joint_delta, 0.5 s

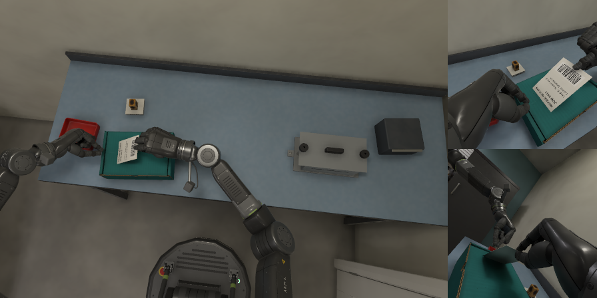R joints 53 4 -53 67 120 -39 -75, 510 196 154, 8 80 -60, 8 59 80, 0, tips 15 40 124, 17 51 125, 6 44 66, -10 42 59, -21 40 54. L joints 61 74 -68 91 114 -41 5, 500 334 108, -6 -59 -81, -99 11 0, 0, tips 14 -38 123, 19 -49 125, 7 -44 68, -10 -42 61, -21 -40 55. Torso joints 318. Base. Camera 285 -94 1050, 27 3 -96, 12 -99 0

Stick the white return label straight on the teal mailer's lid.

R462503528472510462439500t501506498i501494498m500500500r500500500l501500500 L514461477548394538623500t500496499i499498500m500500500r500500500l500500500 B500500500
